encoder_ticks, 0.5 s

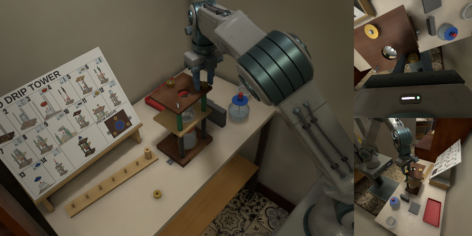R joints -36 35 -64 91 33 76 160, 570 -56 283, 0 2 -100, -22 -98 -1, 40. Torso joints 434. Camera 88 473 844, 54 -46 -70, -69 -72 -7
1638,2446,1320,3078,2422,2908,3868,40,434

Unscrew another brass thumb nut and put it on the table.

1653,2431,1352,3076,2399,2899,3755,0,434
